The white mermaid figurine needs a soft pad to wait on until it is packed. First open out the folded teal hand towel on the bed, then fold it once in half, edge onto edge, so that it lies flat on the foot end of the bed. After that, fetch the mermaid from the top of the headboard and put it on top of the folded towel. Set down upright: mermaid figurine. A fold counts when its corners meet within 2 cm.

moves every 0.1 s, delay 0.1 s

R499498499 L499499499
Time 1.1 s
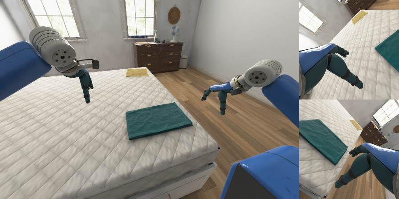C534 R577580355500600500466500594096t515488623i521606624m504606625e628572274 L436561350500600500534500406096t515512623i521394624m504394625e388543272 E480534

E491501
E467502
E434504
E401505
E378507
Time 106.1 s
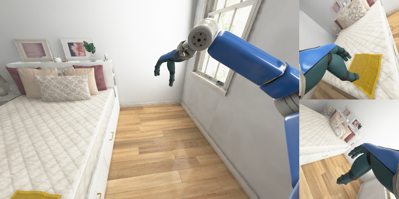C529 R528541368490598518450479584085t515496624i521596625m504596625e609536299 L369643281489599513565517426060t515491624i522416625m504416625e380572177 E494529

E604497
E569498
hold
hold
hold
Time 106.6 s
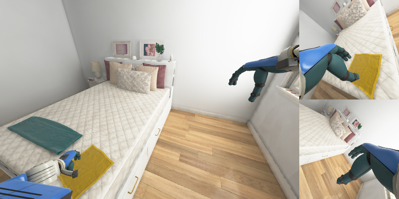C528 R587541342499598521491479597085t515496624i521596625m504596625e630536245 L406644333496599517526517405060t515491624i522416625m504416625e371572235 E520529

hold
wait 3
B501500500
B504499500
B509499500
B514499500
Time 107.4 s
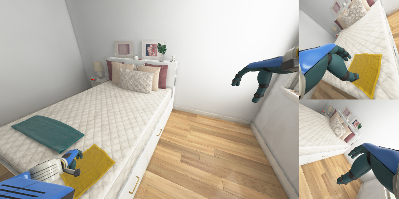C528 R589541342499598521492479597085t515496624i521596625m504596625e630536244 L407644334496599517525517405060t515491624i522416625m504416625e371572237 E520529

B518499500
B522498499
B527498499
B531497500
B535497500
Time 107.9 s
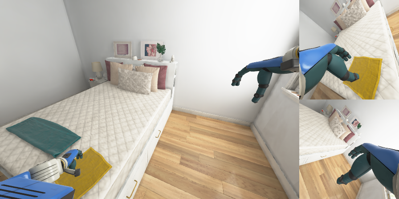C528 R589541342499598521492479597085t515496624i521596625m504596625e630536244 L407644334496599517525517405060t515491624i522416625m504416625e371572237 E520529

B539497499
B542497499
B546496499
B549496500
B553496500
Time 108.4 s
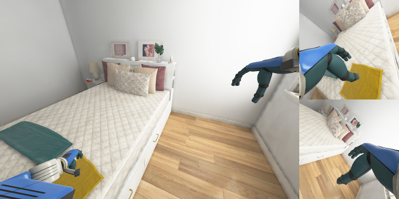C528 R589541342499598521492479597085t515496624i521596625m504596625e630536244 L407644334496599517525517405060t515491624i522416625m504416625e371572236 E520529

B556495499
B560495499
B562495499
B564495499
B567494499
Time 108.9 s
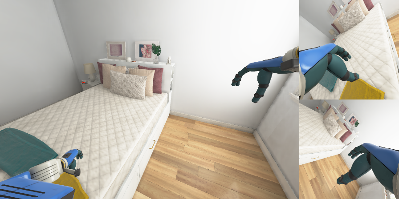C528 R589541342499598521492479597085t515496624i521596625m504596625e630536244 L407644334496599517525517405060t515491624i522416625m504416625e371572236 E520529

B569494499
B571494499
B572494499
B573494499
B574494499
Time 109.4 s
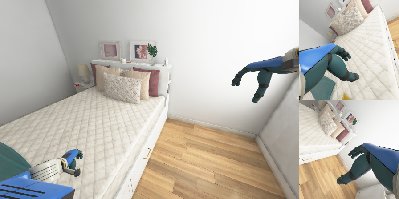C528 R589541342499598521492479597085t515496624i521596625m504596625e630536244 L407644334496599517525517405060t515491624i522416625m504416625e371572236 E520529

B575494499
B575494499
B575493499
B575493498
B576494498
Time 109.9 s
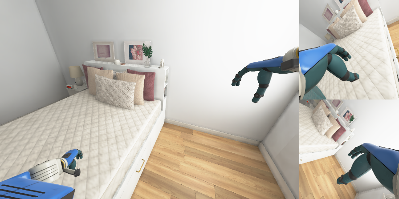C529 R589541342499598521492479597085t515496624i521596625m504596625e630536244 L407644334496599516525517405060t515491624i522416625m504416625e371572236 E520529

B576494499
B574494499
B573494499
B572494499
B570494499
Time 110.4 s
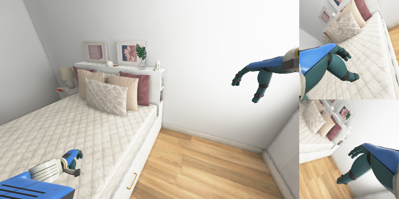C529 R589541342499598521492479597085t515496624i521596625m504596625e630536243 L407644333496599516525517405060t515491624i522416625m504416625e371572236 E520529

B568494499
B566495499
B564495499
B561495499
B559495499
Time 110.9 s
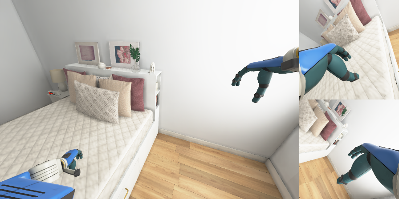C529 R588541342499598521492479597085t515496624i521596625m504596625e629536243 L407644333496599516525517405060t515491624i522416625m504416625e371572236 E520529

B556495499
B552496500
B549496500
B546496499
B541496499
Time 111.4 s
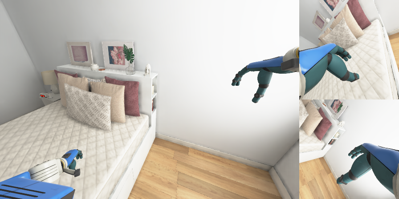C529 R588541342499598521492479597085t515496624i521596625m504596625e629536243 L407644333496599516525517405060t515491624i522416625m504416625e371572236 E520529

B537497499
B534498500
B530498500
B526498499
B522498499
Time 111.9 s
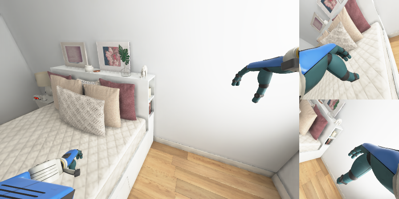C529 R588541341499598521492479597085t515496624i521596625m504596625e629536243 L407644333496599516525517405060t515491624i522416625m504416625e371572236 E520529

B517498500
B512499500
B508499500
hold
B503499503
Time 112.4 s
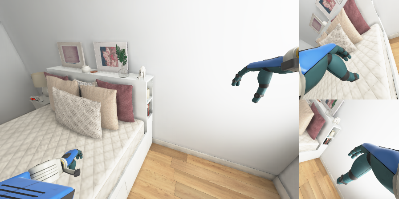C529 R588541341499598521492479597085t515496624i521596625m504596625e629536243 L407644333496599516525517405060t515491624i522416625m504416625e371572236 E520529

B507496508
B514493515
B520489522
B526486528
B532483534
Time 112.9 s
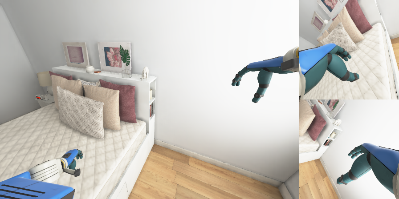C528 R589541342499598521492479597085t515496624i521596625m504596625e631536245 L408644334496599517525517405060t515491624i522416625m504416625e372572237 E520529

B537480540
B543478547
B548476552
B552475555
B555473559
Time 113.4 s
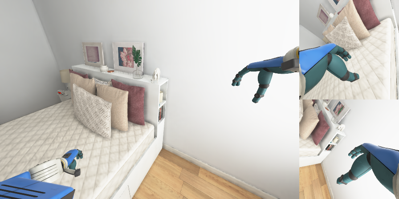C528 R589541342499598521492479597085t515496624i521596625m504596625e630536245 L407643334496598517525517405060t515491624i522416625m504416625e371572237 E520529

B558471563
B561470566
B563469567
B565468570
B565468570
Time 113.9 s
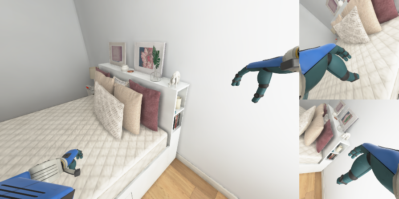C528 R589541342499598521492479597085t515496624i521596625m504596625e630536245 L407643334496598517525517405060t515491624i522416625m504416625e371572237 E520529

B565469570
B566469571
B565469569
B562470566
B560471565
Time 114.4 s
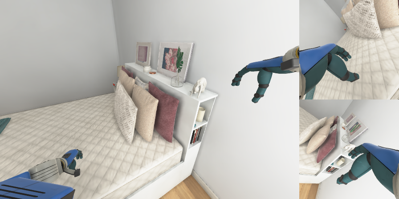C528 R588541342499598521492479597085t515496624i521596625m504596625e629536244 L407643334496598517525517405060t515491624i522416625m504416625e370572236 E520529

B556472562
B552474556
B548475552
B544477548
B540480543
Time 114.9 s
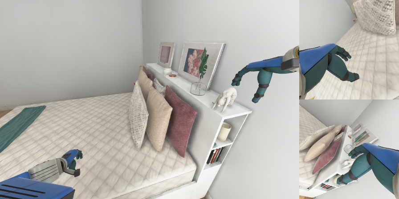C528 R588541342499598521492479597085t515496624i521596625m504596625e629536244 L407643333495599517525517405060t515491624i522416625m504416625e370572236 E520529

B534483537
B528485530
B522488524
B516492518
B509495511
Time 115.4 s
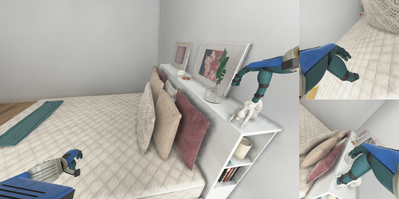C529 R588541341499598521492479598085t515496624i521596625m504596625e629536243 L407643333495599516525517405060t515491624i522416625m504416625e370572235 E520529

hold
hold
hold
hold
hold
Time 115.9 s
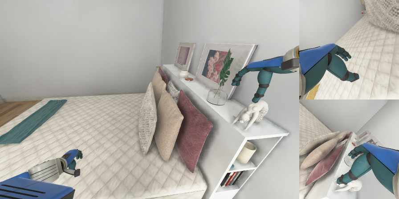C528 R588541342499598521492479597085t515496624i521596625m504596625e630536244 L407643334496599517525517405060t515491624i522416625m504416625e371572236 E520529

hold
hold
hold
hold
hold
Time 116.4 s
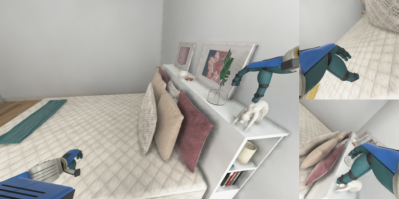C528 R589541342499598521492479597085t515496624i521596625m504596625e630536244 L407644334496599517525517405060t515491624i522416625m504416625e371572236 E520529

R502499499
R509501502501499500500
R517503504502497499500
R526505507503495498500
R533506509504494498500
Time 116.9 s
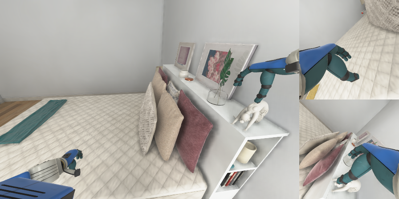C528 R593542343499597523489478597085t515496624i521596625m504596625e631537243 L407644334496599517525517405060t515491624i522416625m504416625e371572236 E520529

R537507511505494498500
R538508511505493498500
R538509512505493498500
R538508512505494498500
R534507510504494498500
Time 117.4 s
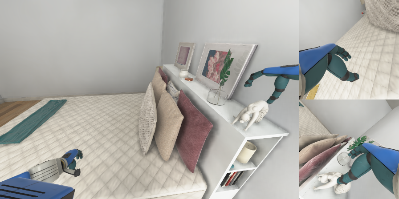C528 R613547351499595531476470592085t515496624i521596625m504596625e632544241 L407644334496599517525517405060t515491624i522416625m504416625e371572236 E520529

R527505508504495498500
R520504506503496498500
R515503504502498499500
R508500501501499499500
R502499499
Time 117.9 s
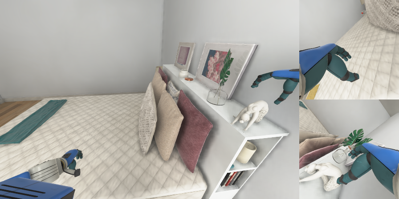C528 R625550355499594535469466589085t515496624i521596625m504596625e632548243 L407644334496599517525517405060t515491624i522416625m504416625e371572236 E520529

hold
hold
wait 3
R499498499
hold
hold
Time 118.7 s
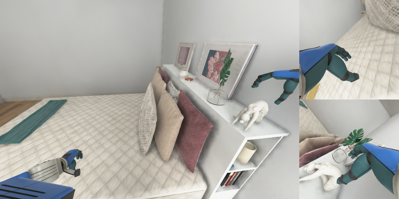C528 R625550355500593536469466589085t515496624i521596625m504596625e632548243 L407644334496599517525517405060t515491624i522416625m504416625e371572236 E520529

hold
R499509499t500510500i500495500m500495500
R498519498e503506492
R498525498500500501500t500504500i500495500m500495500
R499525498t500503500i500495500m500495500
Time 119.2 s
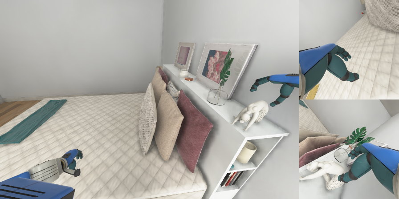C528 R624555355500594535469466589072t515505625i521592625m504592625e633550242 L407644334496599517525517405060t515491624i522416625m504416625e371572236 E520529

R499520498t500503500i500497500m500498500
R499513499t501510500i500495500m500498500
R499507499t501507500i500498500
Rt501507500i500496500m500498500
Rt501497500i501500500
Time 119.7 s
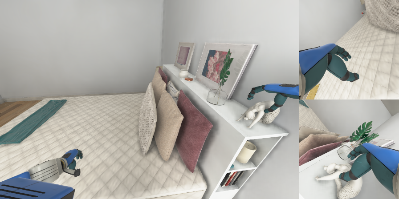C528 R624564355499594535469466589063t514510624i521587625m504589625e633553240 L407643334496599517525517405060t515491624i522416625m504416625e371572236 E520529

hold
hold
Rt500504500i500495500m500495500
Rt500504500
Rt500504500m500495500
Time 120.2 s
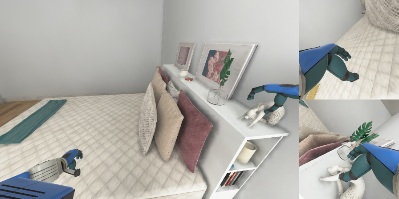C528 R624564355499594535469466589064t515507625i521586625m504587625e634554239 L407643334496599517525517405060t515491624i522416625m504416625e371572236 E520529

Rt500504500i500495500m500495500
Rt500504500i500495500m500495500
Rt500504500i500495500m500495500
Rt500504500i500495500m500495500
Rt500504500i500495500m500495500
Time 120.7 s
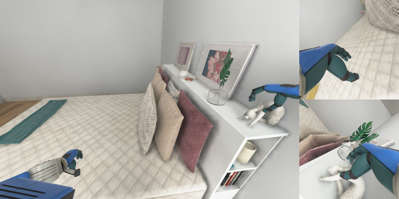C528 R624564355499594535469466589049t515514625i521577625m504579625e634554239 L407643334496599517525517405060t515491624i522416625m504416625e371572236 E520529

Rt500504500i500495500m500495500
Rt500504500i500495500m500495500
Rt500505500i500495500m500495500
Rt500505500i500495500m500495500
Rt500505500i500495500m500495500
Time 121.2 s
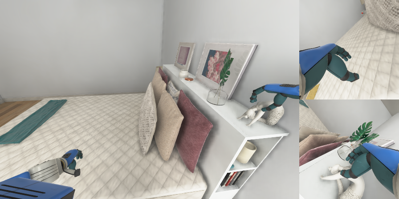C528 R624564355499594535469466589035t515520625i521569625m504570625e634554239 L407643334496599517525517405060t515491624i522416625m504416625e371572236 E520529

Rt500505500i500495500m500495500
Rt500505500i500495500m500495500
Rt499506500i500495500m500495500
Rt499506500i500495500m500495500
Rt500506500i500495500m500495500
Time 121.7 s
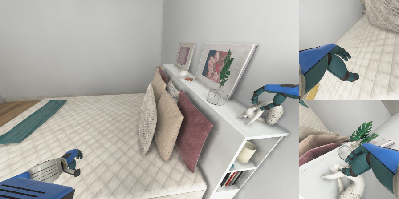C528 R624564355499594535469466589021t515527625i521562625m504563625e634554239 L407643334496599517525517405060t515491624i522416625m504416625e371572236 E520529

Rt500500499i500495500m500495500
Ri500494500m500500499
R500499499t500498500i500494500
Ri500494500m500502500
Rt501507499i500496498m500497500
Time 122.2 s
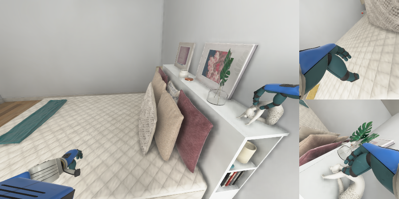C528 R624564355499594535469466589014t515528624i521554626m504561625e634554239 L407644334496599517525517405060t515491624i522416625m504416625e371572236 E520529

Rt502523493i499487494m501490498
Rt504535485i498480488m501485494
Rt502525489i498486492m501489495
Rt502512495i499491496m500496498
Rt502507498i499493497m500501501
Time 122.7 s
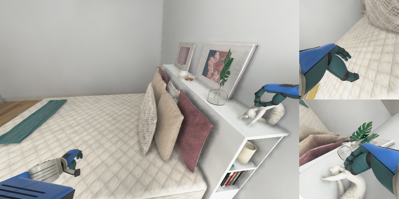C528 R624564355499594535469466589000t514542621i522548623m505550622e634554239 L407644334496599517525517405060t515491624i522416625m504416625e371572236 E520529

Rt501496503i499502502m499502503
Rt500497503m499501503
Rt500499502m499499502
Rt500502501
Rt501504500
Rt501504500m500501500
